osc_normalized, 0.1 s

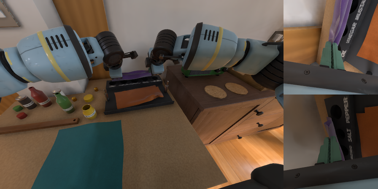R 707 -159 112, 64 1 -77, -77 0 -64, 2. L 707 19 113, 64 0 -77, -77 0 -64, 2. Base. Head -11 43. Camera 251 -17 367, 72 -15 -68, -20 -98 0

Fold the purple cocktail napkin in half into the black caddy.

[-0.044, -0.003, -0.019, -0.001, 0.023, 0.000, 0.89, -0.047, -0.002, -0.016, 0.004, 0.020, 0.000, 1.00, 0.000, 0.000, 0.000, 0.000, 0.000]
